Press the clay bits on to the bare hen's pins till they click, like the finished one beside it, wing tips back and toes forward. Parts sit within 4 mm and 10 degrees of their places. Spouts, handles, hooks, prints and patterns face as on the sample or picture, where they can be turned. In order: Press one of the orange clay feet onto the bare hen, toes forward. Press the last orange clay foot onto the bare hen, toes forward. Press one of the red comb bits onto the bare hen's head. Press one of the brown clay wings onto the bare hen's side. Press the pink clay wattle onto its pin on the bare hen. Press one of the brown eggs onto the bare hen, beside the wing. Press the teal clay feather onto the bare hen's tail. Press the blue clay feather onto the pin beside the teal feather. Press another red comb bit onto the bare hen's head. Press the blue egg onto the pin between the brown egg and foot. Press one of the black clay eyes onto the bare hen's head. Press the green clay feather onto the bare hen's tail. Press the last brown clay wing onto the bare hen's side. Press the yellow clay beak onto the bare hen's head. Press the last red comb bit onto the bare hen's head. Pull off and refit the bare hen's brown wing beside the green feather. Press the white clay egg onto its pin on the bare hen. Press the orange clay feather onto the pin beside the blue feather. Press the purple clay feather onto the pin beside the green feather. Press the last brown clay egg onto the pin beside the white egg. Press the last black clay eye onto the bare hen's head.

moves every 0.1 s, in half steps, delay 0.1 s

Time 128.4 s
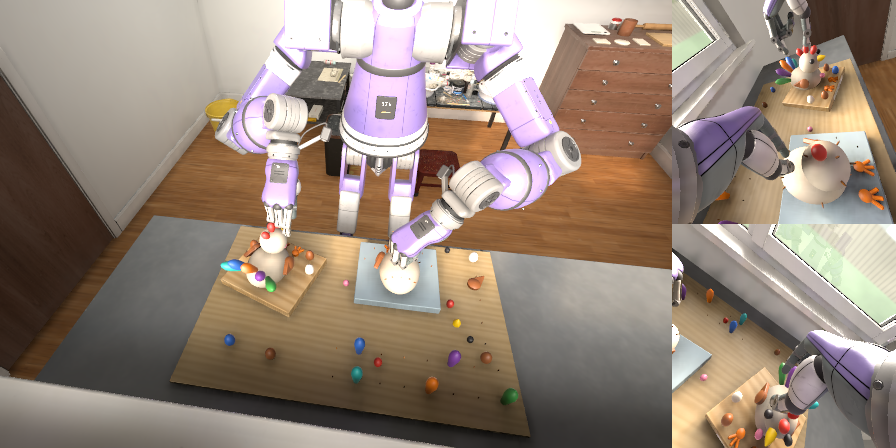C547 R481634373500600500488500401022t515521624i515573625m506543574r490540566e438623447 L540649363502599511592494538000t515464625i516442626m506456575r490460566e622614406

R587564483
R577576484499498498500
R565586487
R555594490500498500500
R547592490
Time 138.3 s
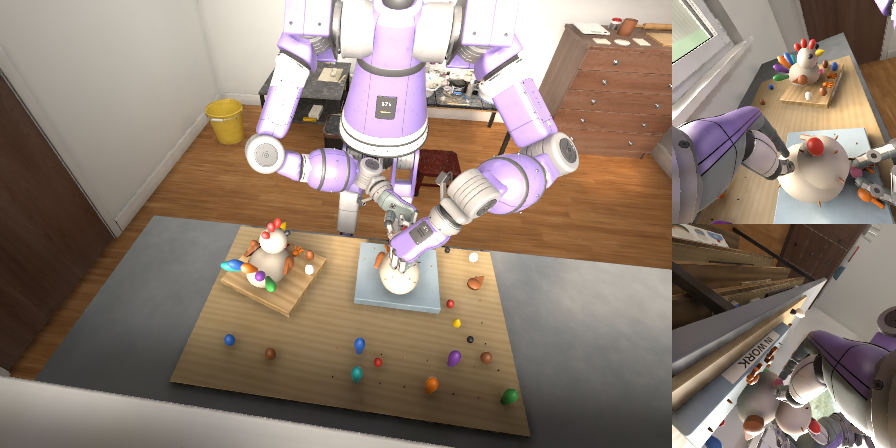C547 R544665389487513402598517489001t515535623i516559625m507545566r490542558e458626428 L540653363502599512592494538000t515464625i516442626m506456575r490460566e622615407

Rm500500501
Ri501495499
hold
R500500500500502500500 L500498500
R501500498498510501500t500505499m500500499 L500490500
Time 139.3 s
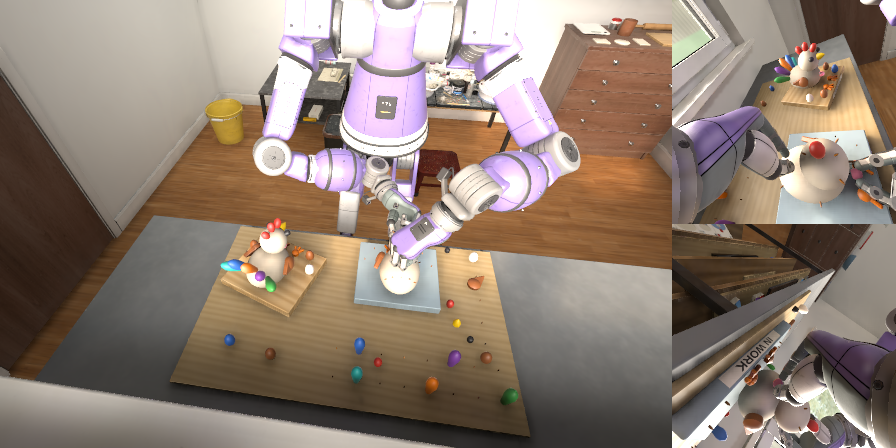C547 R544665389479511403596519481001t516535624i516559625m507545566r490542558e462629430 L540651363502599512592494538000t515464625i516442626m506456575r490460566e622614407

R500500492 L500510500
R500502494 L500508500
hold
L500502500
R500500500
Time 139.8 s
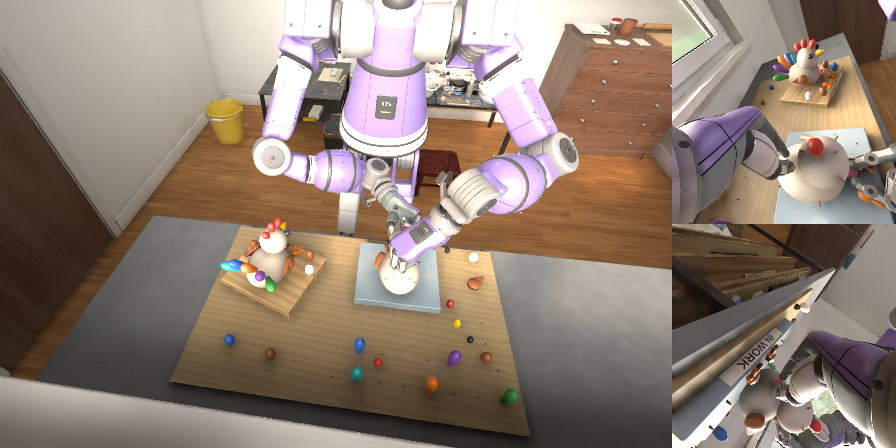C547 R544665388479511403596519481001t516535624i516559625m507545566r490542558e462629430 L540653363502599512592494538000t515464625i516442626m506456575r490460566e622615407

hold
Rt501505499i501496499
R499500498t500502500i500499500
Rt500499500i500501500
R501500498i500501500
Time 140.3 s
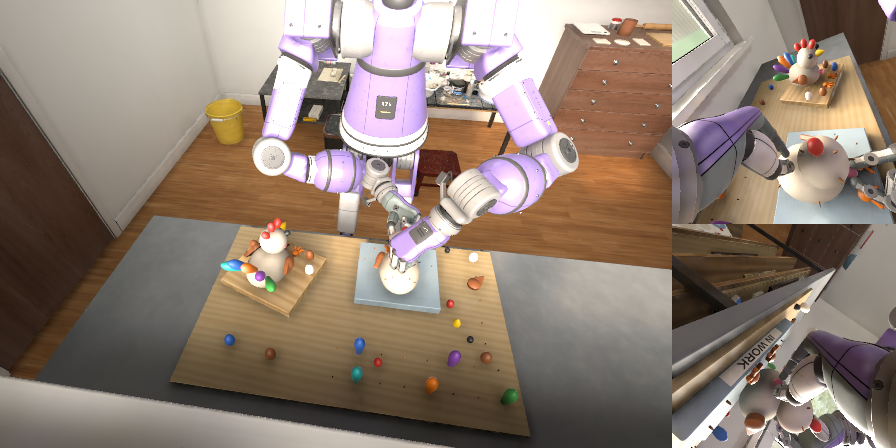C547 R544665388479511403596519481002t516535624i516560626m507545566r490542558e462629430 L540653363502599512592494538000t515464625i516442626m506456575r490460566e622615407

Rt500498500i500502500
Rt500497500i499502500
Rt500495500i499504500m500500501r500500501
R501500504m500500502r500499504
R500500508r500499505
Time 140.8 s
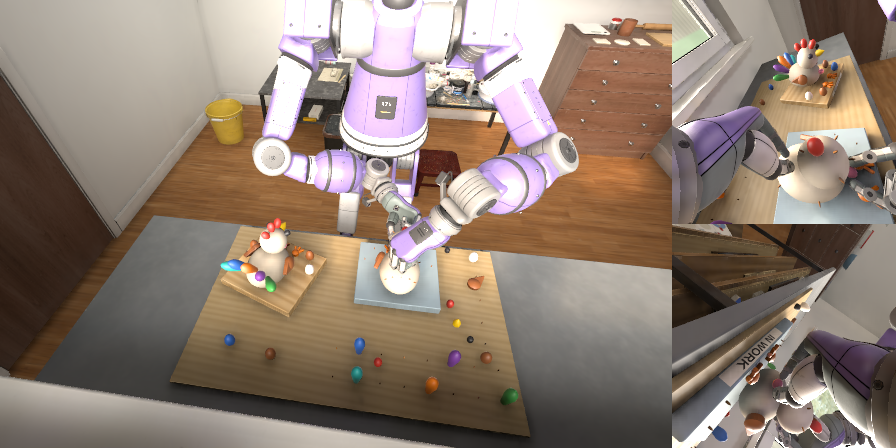C547 R544665387479511403596519481009t515530624i515563626m507545566r490542559e462629430 L540653363502599512592494538000t515464625i516442626m506456575r490460566e622615407

R503500516m500498505r500499505
R503500518r500499503e505504503
R502500514m500499504r500499502e506502500
hold
R501498502m499500502r500500501
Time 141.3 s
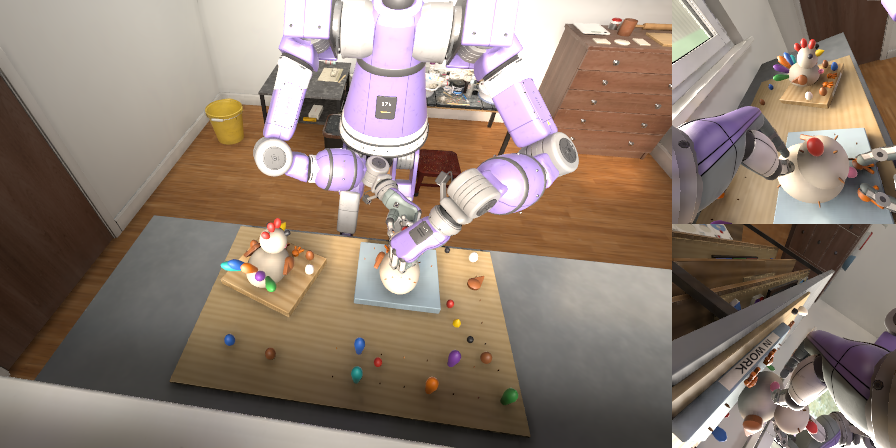C547 R545665391479511403596519481010t515529624i515565626m507543572r490540565e462629430 L540653363502599512592494538000t515464625i516442626m506456575r490460566e622615407

Rm499501502
Rt500503500i501496500
Rt500505500i501493500m500501501 L500506500
L500510500
R499500498t500504500i501493500 L500512500
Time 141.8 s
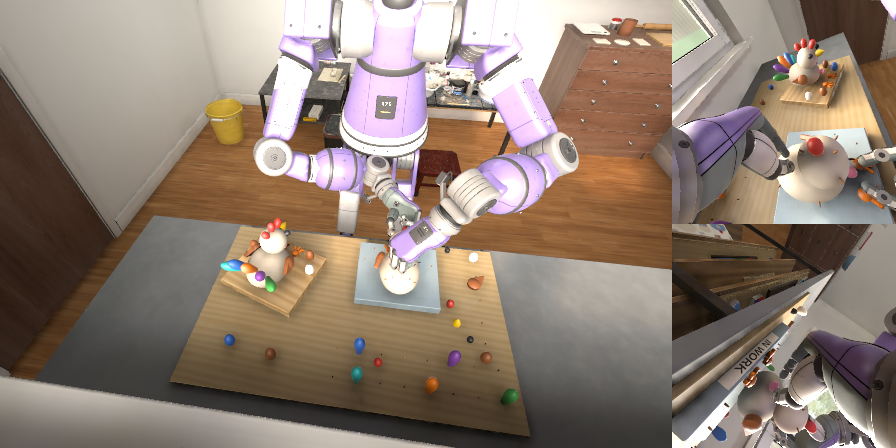C547 R545665391479511403596519481006t515531624i516562626m506543574r490540566e462629430 L540653363502599512592494538000t515464625i516442626m506456575r490460566e622615407

Rt500504500i501494500 L500512500
Rt500504500i501493499 L501516502
Rt499504500 L501518502500500500500t499500499
Rt499505500
R501502498t500505500
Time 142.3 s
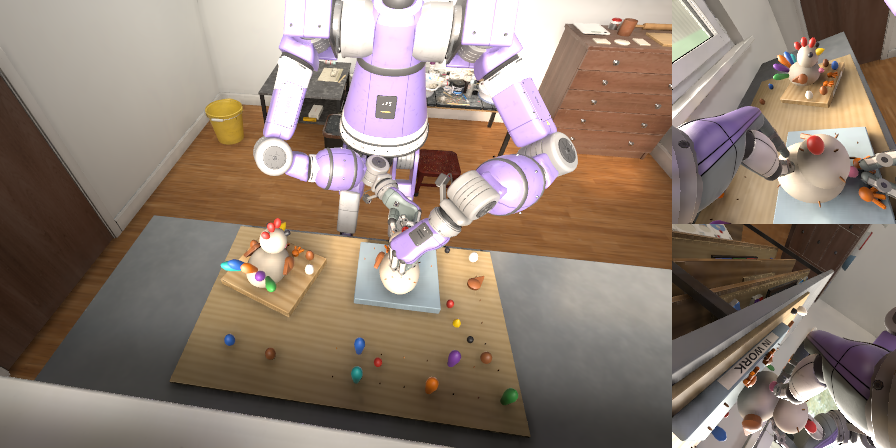C547 R545665391479511403596519481000t515537624i517552625m506544574r490540566e462629430 L540654363502599512592494538000t516465625i516442626m506456575r490460566e622615407

R500500494t500503500 Lt498499500
R500500492t501508497i501492497m500500499r500500499
R497500484t500505498i500494498m500500497r500500497
R496502480m500500497
R496502478i501495499m500500497r500500497 Lt497500501
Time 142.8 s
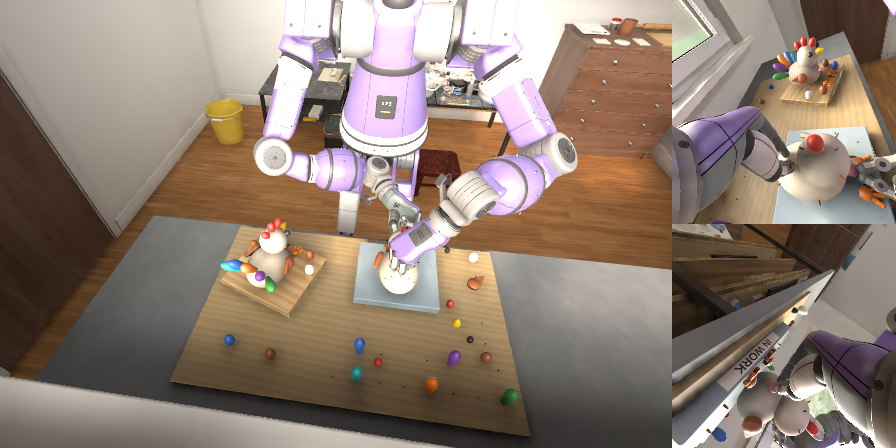C547 R545665389479511403596519481000t515540624i517551625m506544573r490540565e462629430 L540654363502599512592494538000t516464624i516442626m506456575r490460566e621615407

R495502476t502514495i502486495m500500497r500501498
R494502473t502511496i502489496m500500497r500501498 Lt497501501
R493502471t502507498i501493498m500500499
hold
R492502473m500500501r500500501 Lt499502501
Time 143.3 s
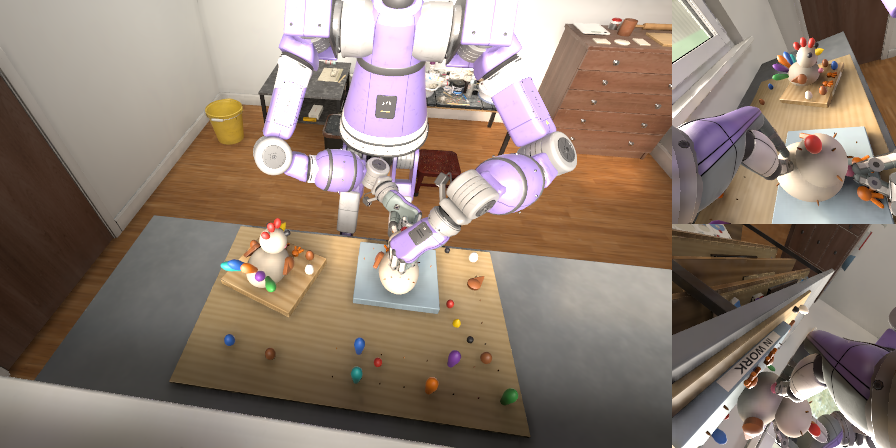C547 R545665389479512403597518482000t514539624i517549625m506544569r490541561e462629429 L540654363502599511592494538000t514463624i516442626m506456575r490460566e621615407

Lt499503501
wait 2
R495500489t502506498i500498499m500500501r500499501 L501506498t499509500i499496500
R497498505t502495500i499510501m500500503r500499502 L501494498t499512500i499494500
R497494520t501482500i498523501m500500504r500499503e502504506 L501482498t499513500
R496486535500502500500t501479500i498527500m500500504r500500503e498504509 L500466500t501504500
R481470543506508492500t500484500i499520498m500500502r500500502e484502517 L500454500t501498500
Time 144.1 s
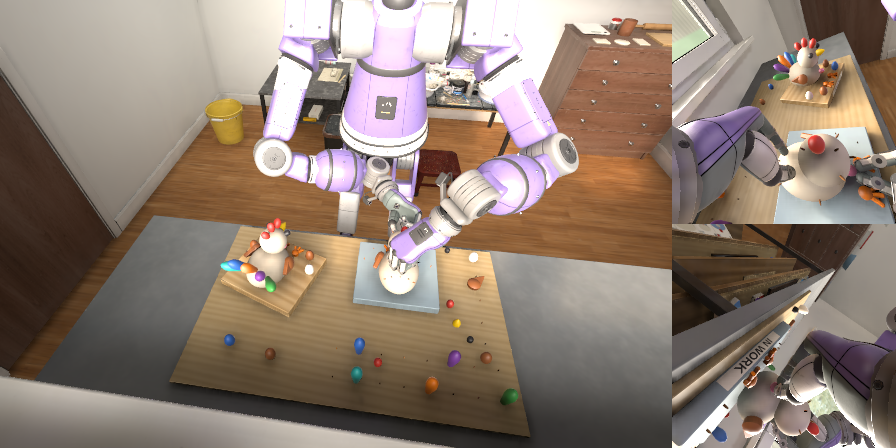C547 R545665390479511403596519481003t515533624i516558627m506544572r490540564e462630430 L540653363502599512592494538011t514473625i515437626m506456575r490460566e622615407

R464456542514514483500t500492500e469498524 L499446498t501496500
R447444526519518478500i500503500 L499458498
R441442511520520477500 L499476498
R436446494519522478500
R434454480519522478500
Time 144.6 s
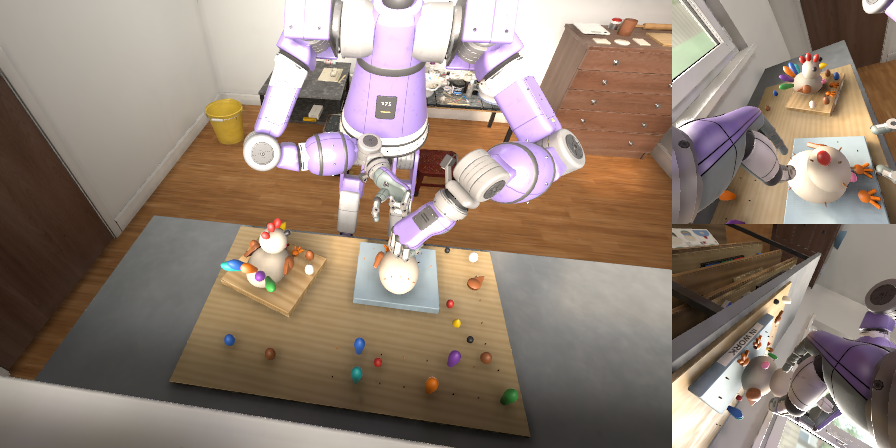C547 R533653398469529409595507470029t515516625i515577625m506544574r490540566e451627436 L540642363502599512592494538009t515471624i515436626m507456575r490460566e622611404

R431462464518522476500e446462499
R433470455518522476500e446456495
R434476444520522475500e446452495
R437482441520520477500e450450500
R440488438520520477500e454450499
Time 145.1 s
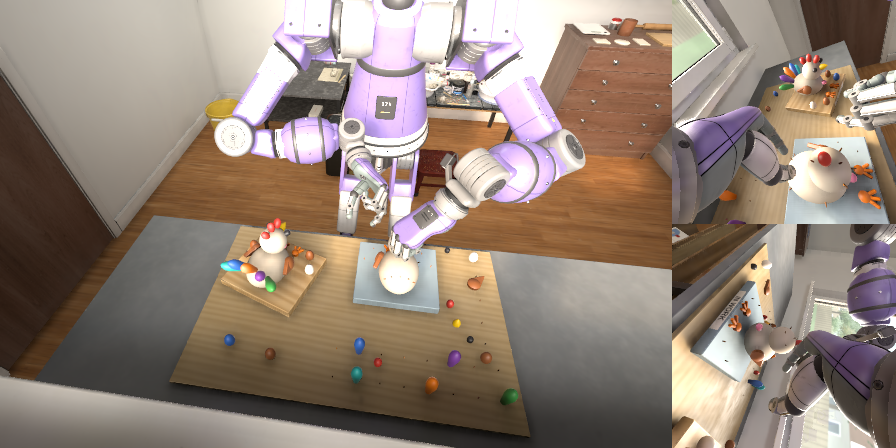C547 R517645389462549422589495454029t515516625i515577625m506544574r490540566e439618436 L540642363502599512592494538009t515471624i515436626m507456575r490460566e622611404

R439490435519522478500e458448500
R440494432520522477500e463450501
R440496432520522475500e467452501
R443500433520520475500e473458500
R444500431520520475500e476460497
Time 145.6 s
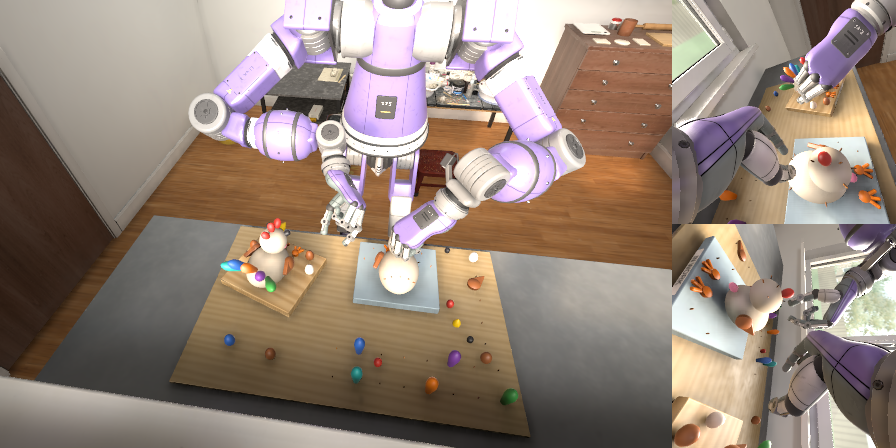C547 R502644374461569439577488437029t515516625i515577625m506544574r490540566e429605436 L540642363502599512592494538009t515471624i515436626m507456575r490460566e622611404

R446504428520520477500
R448508430520520477500
R447512428520522475500 L500500500
R447514426520522475500
R452520429520520477500
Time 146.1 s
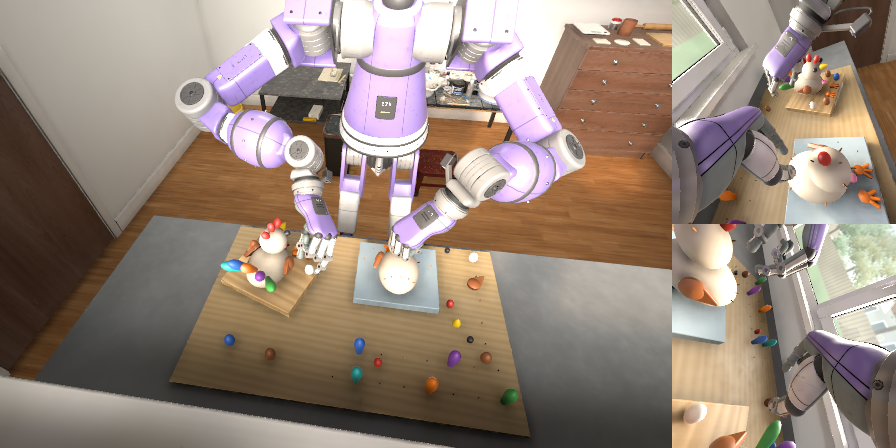C547 R488646356468586460561487422029t515516625i515577625m506544574r490540566e425597434 L540642363502599512592494538009t515471624i515436626m507456575r490460566e622611404

R455524426520520475500
R460528426518520476500e517490466
R460532426518522476500
R462536428520522477500
R465542431520520477500
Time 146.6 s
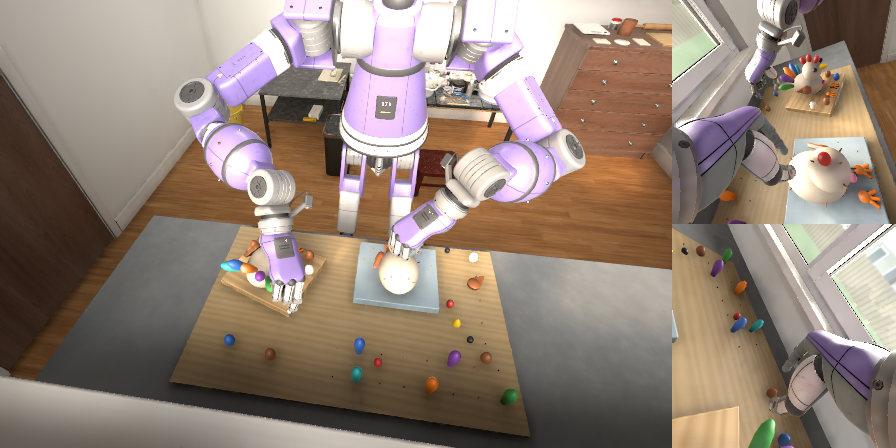C547 R477653338482597481542490410029t515516625i515577625m506544574r490540566e429595426 L540642363502599512592494538009t515471624i515436626m507456575r490460566e622611404

R466546435519520478500
R468550441517520478500
R478546461512514484500
R487540477506508492500
R494526493
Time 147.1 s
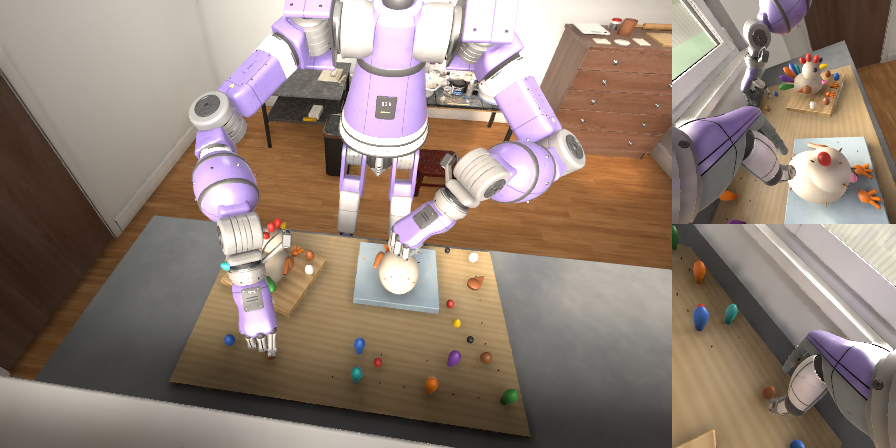C547 R470664323499600499526499403029t515516625i515577625m506544574r490540566e440597415 L540642363502599512592494538009t515471624i515436626m507456575r490460566e622611404

R498510499500500500500
hold
hold
R500516500t500504500i500497500
R498532501t500506500i500495500
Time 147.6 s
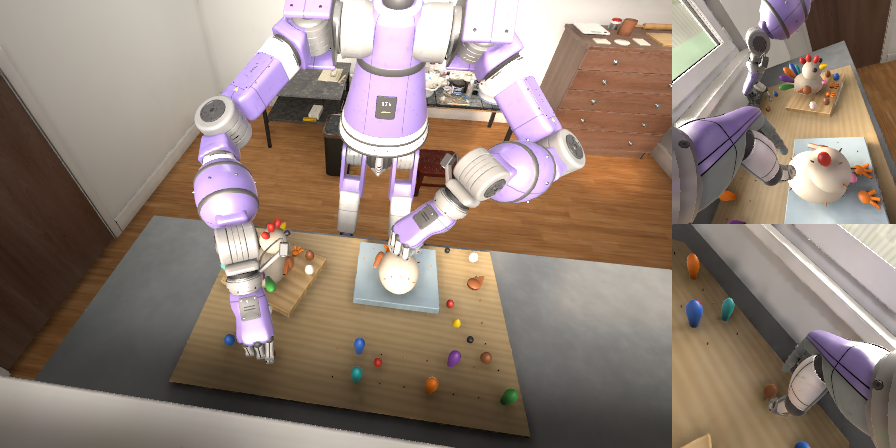C547 R469667322500600500525500403029t515516625i515577625m506544574r490540566e442599414 L540642363502599512592494538009t515471624i515436626m507456575r490460566e622611404

R498540501t500506500i500495500
R498536499t500505500i500495500
R499526498t500504500i500495500
R500514500t500504500i500495500
Rt500505500i500495500
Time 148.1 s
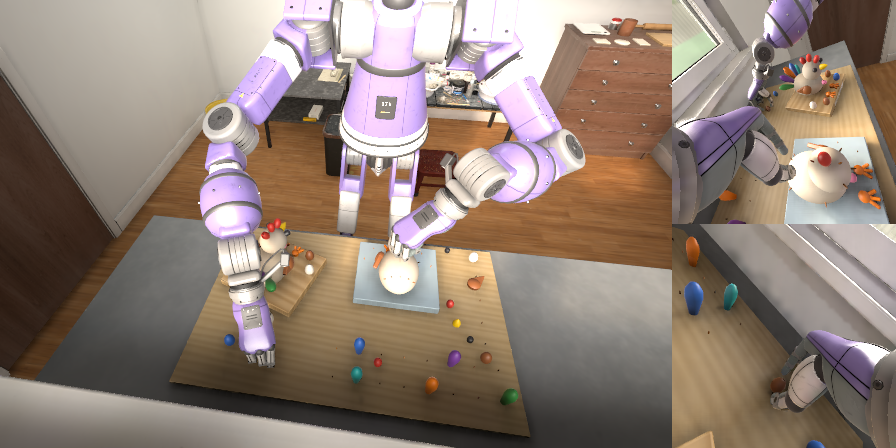C547 R469675322500600500525500403018t515524625i515570625m506544574r490540566e446602414 L540642363502599512592494538009t515471624i515436626m507456575r490460566e622611404

R498502501t500505500i500495500
Rt500505500i500495500
Rt500505500i500495500
Rt500505500i500494500
Rt500504499i500495499
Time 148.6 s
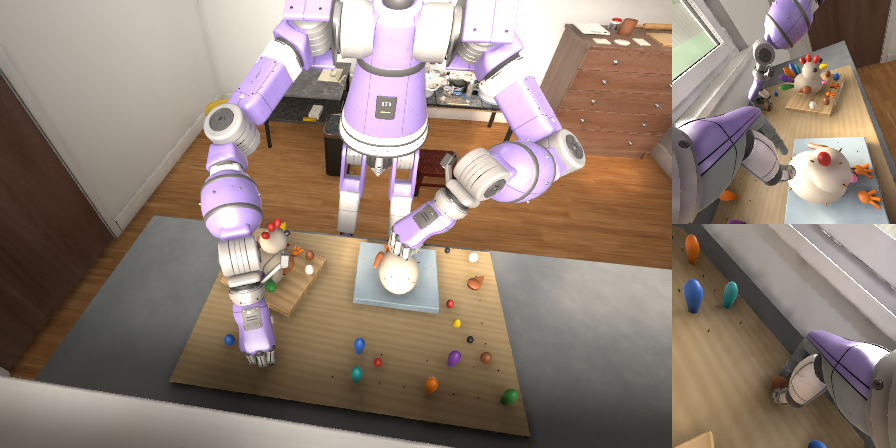C547 R469676322500600500525500403008t515531625i515564626m506544574r490540566e446603414 L540642363502599512592494538009t515471624i515436626m507456575r490460566e622611404

Rt501510496i502489496m500500497r500500498
Rt502517494i503484494r500500497
R501502502i503484494m500500497r500500497
Rt501518494i502484494m500500497r500500497
Rm500500497r500500497
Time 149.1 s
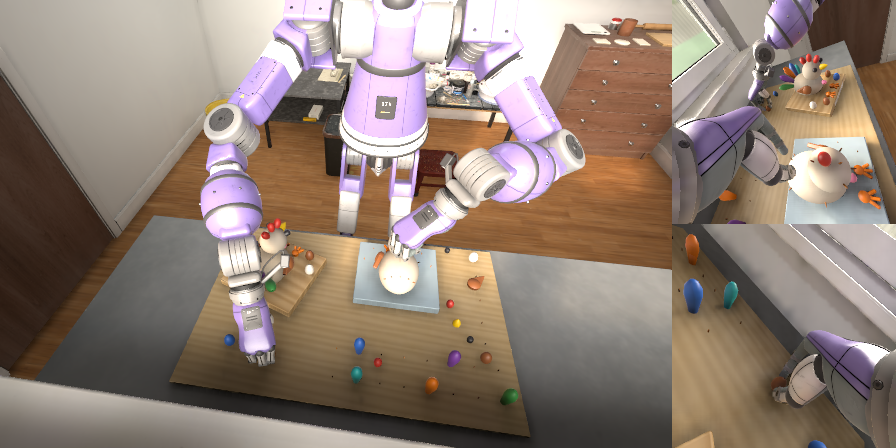C547 R469676322500600500525500403006t515532624i516561625m506544571r490540563e446603414 L540642363502599512592494538009t515471624i515436626m507456575r490460566e622611404

Rm500500497r500500497
Rm500500497r500501497
hold
R500496500m500500497r500501497
R500490500
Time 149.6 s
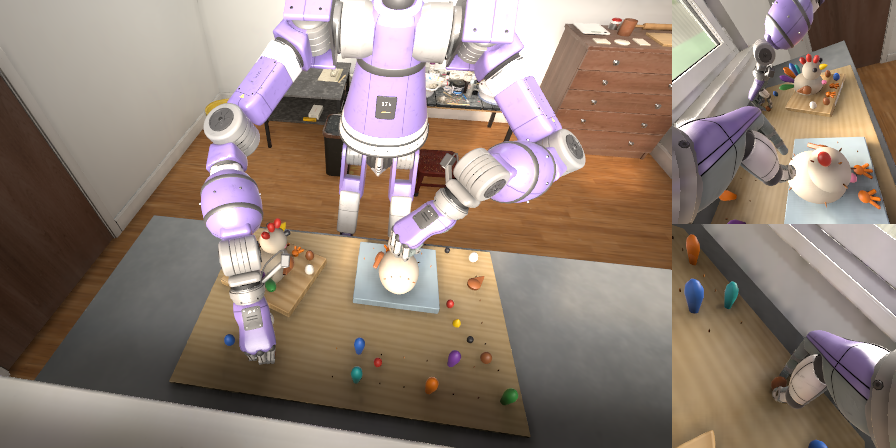C547 R469676322500600500525500403006t515532624i515561625m506544567r490541558e446603414 L540642363502599512592494538009t515471624i515436626m507456575r490460566e622611404

R501476502m500500497r500501498
R504464505
R518454520500504500500e469476513
R538446543502508499500
R557452565502512499500
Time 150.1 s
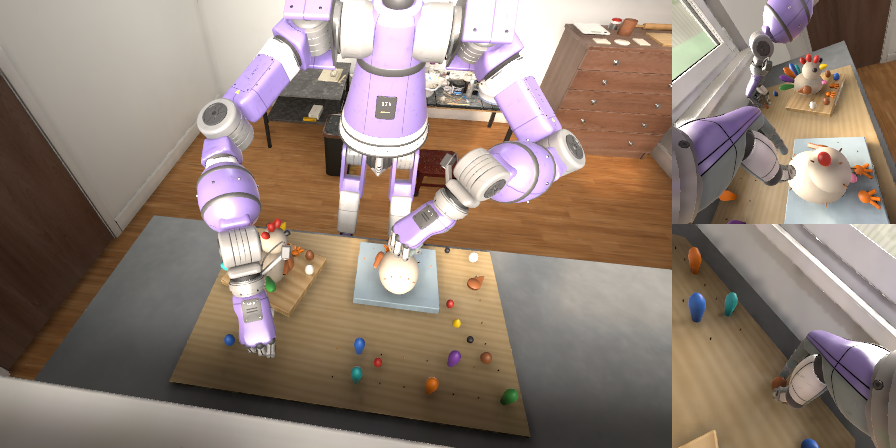C547 R470669324500600500524500403006t515532624i515561625m507544563r490542556e442600415 L540642363502599512592494538009t515471624i515436626m507456575r490460566e622611404

R567464578500514500500
R573472585500516500500
R575478586500516500500
R576486588502516499500
R578492589502516499500e507524508
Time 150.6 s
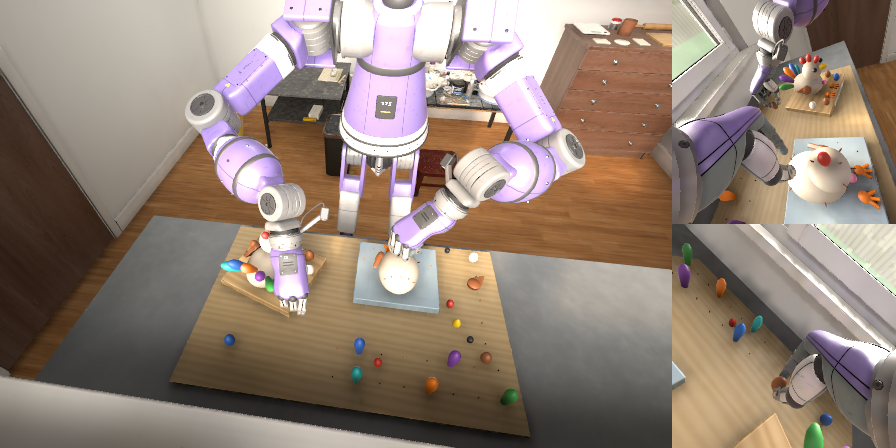C547 R489660346500600499511499401006t515532624i515561625m507544563r490542556e434601425 L540642363502599512592494538009t515471624i515436626m507456575r490460566e622611404

R577494586502516499500e515526502
R575496586502516499500e525532499
R575500586502516499500e534538496
R578506589500516500500e544546493
R573514585500516500500e553550495
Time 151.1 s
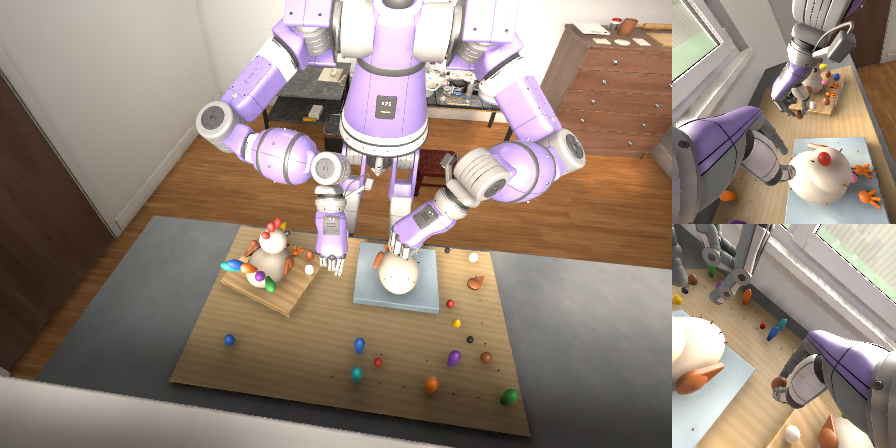C547 R506658366500600500497500400006t515532624i515561625m507544563r490542556e439608425 L540642363502599512592494538009t515471624i515436626m507456575r490460566e622611404

R569526580500516500500e558554500
R554536561502512499500
R532542537
R511534516
R501518504501500502500
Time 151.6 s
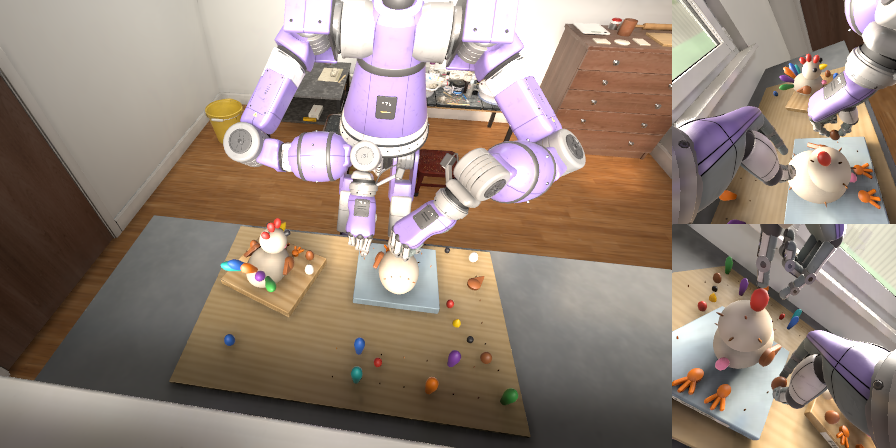C547 R521665383501600500486500401006t515532624i515561625m507544563r490542556e450620426 L540642363502599512592494538009t515471624i515436626m507456575r490460566e622611404

hold
hold
hold
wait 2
R499500498
hold
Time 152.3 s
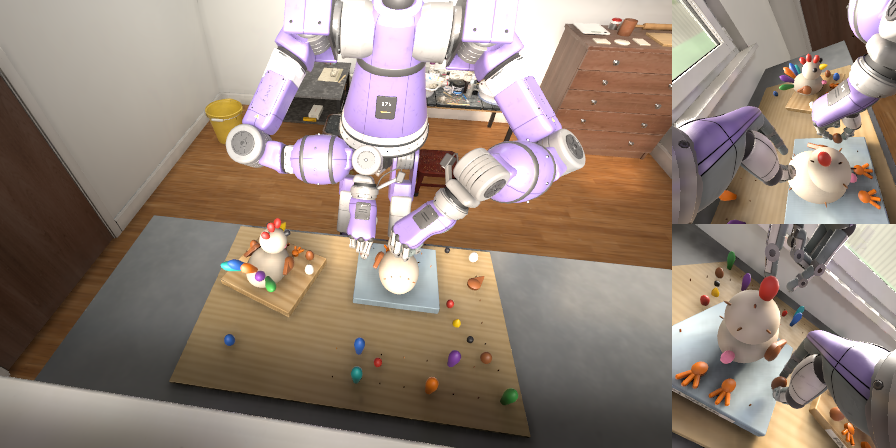C547 R521667384500600500486500401006t515532624i515561625m507544563r490542556e451620426 L540642363502599512592494538009t515471624i515436626m507456575r490460566e622611404

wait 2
R500500500499500498500
R500502500497500497500
R500506500
hold
R500506500
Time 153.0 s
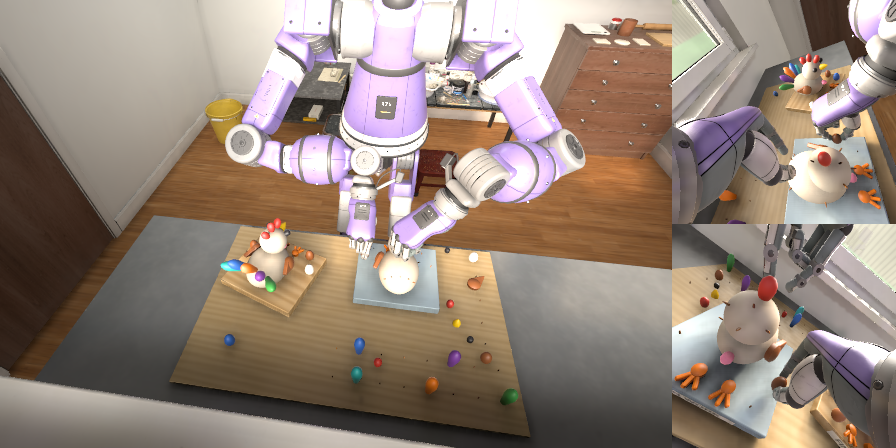C547 R521668383501600499486499401006t515532624i515561625m507544563r490542556e450621427 L540642363502599512592494538009t515471624i515436626m507456575r490460566e622611404

R500508500
R500508500
R500506500
R500504500
hold
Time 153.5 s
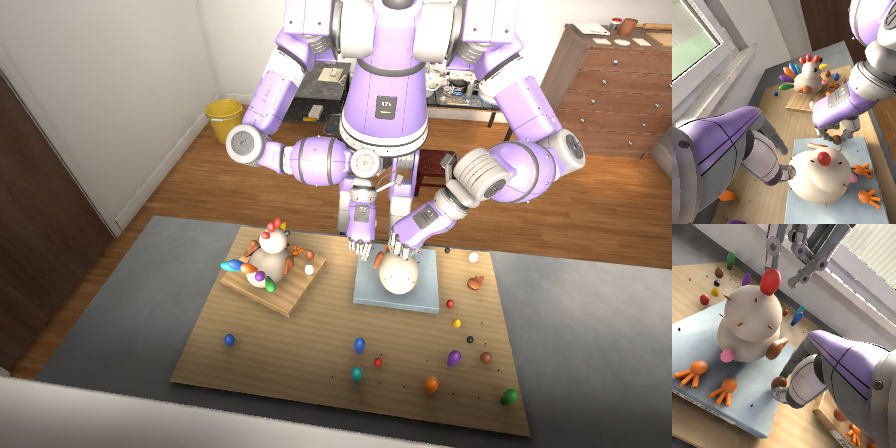C547 R521669383501600499486499401006t515532624i515561625m507544563r490542556e450621428 L540642363502599512592494538009t515471624i515436626m507456575r490460566e622611404

hold
hold
R500502500t503527490i505474489m500501500r500500501
R500504500t505538482i508464481
R500510500t505538481i508464480r500501500
R500512500t505538480i508463479
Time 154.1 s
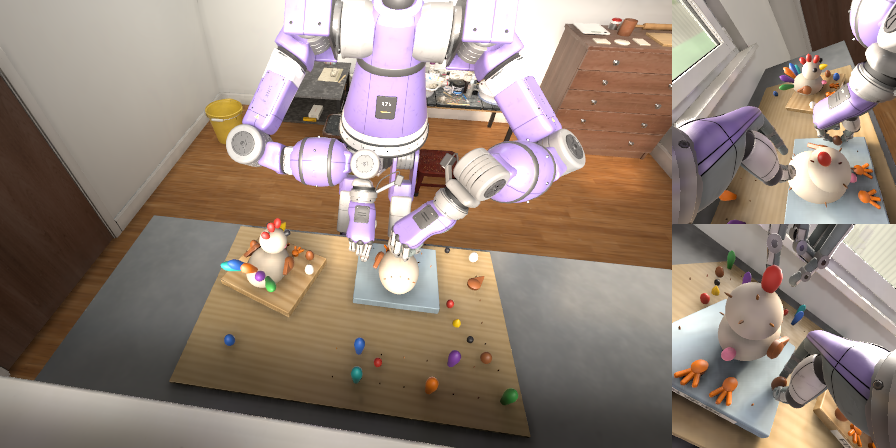C547 R521670383501600499486499401005t515533624i515561625m507545563r490542556e450621428 L540642363502599512592494538009t515471624i515436626m507456575r490460566e622611404

R500518500t505539480
R498522501
R498526501
R498526499
R498528499
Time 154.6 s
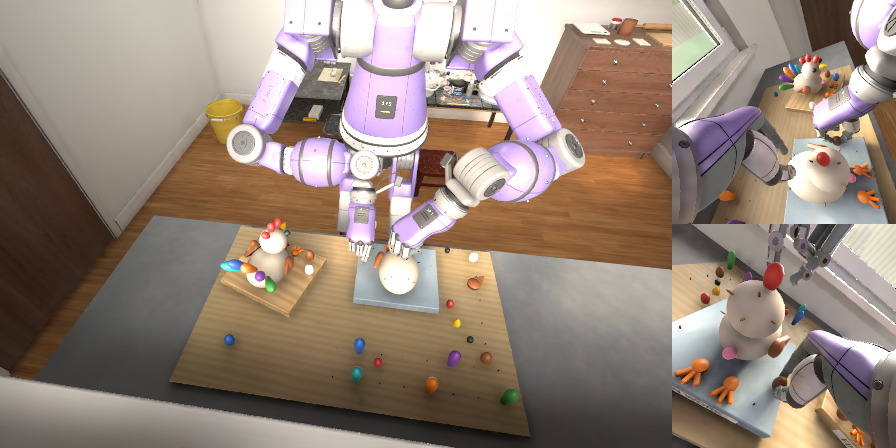C547 R521671383502600498486498401005t514533624i515561625m507545563r490543556e450622428 L540642363502599512592494538009t515471624i515436626m507456575r490460566e622611404

hold
hold
R498512501t503521492i504480492e499498496 L508498491500498500500t500495500i500506500
R498496499t501500500i500499500e498494492 L519500486498496501500
R499482496t500499500i500501500e498492492 L535522477497488503500t500495500i501505500
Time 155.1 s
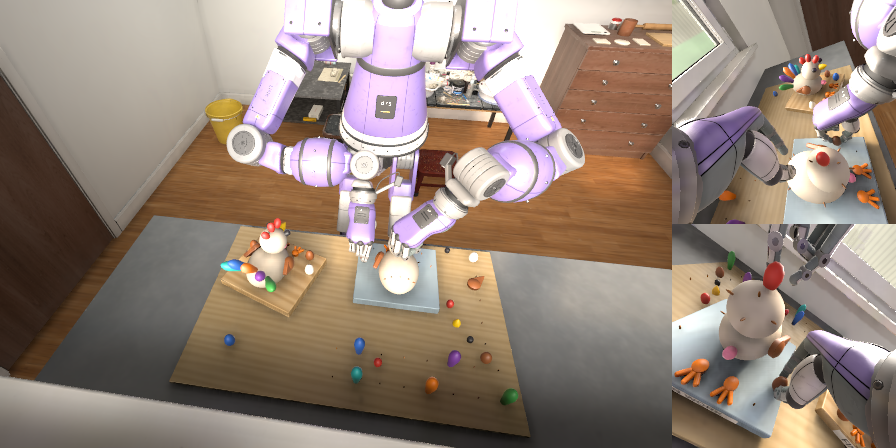C547 R521671384501600498486499401006t515532624i517561625m507545563r490543556e450621427 L541642362502599512592494539005t515468625i515439626m507456575r490460566e623611404

R500466492t499499500i498501500e497488488 L547550476493478506500t501496499i501505499m500500499
R497450470t499499500i499502500e498478478 L555572475492472509500t500498500i500501500
R494446445t500496500i500504500m500499502r500499501e501470466 L557582475492470509500i500499500
R491456421t501491500i500510500m500501504r500498505e504468463 L551580477492472509500
R491470405502498499500t501487500i500514500m500500505r500497507e508470462 L546576478493472506500
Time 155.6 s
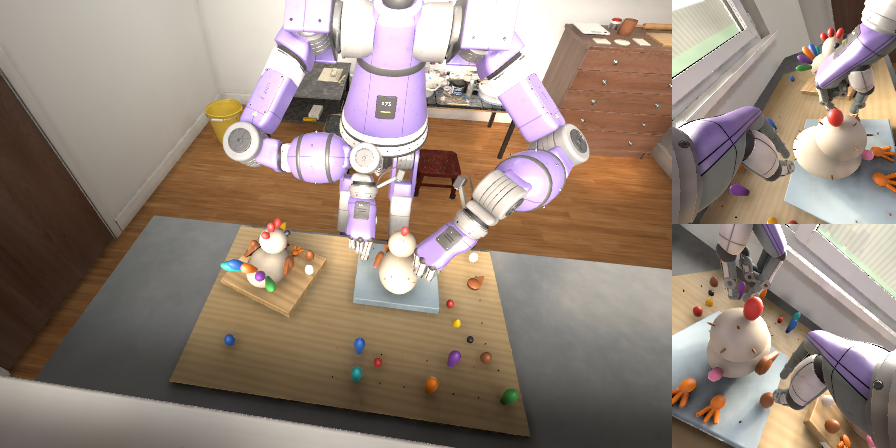C547 R521662378501600499486499401010t514529624i515564625m507545564r490543556e450617423 L552655356495600507584501555000t515464624i516443626m507456574r490460566e630614414

R490480397i500510500m500500506r500498506e512472463 L533560486495480504500
R490488397500498500500i500505500m500499505r500499505e516472464 L521542492497488503500
R488494395m500499505e523474464 L507522496
R490498397500498500500e527478465 L501508498498498501500
R490502397e534480465
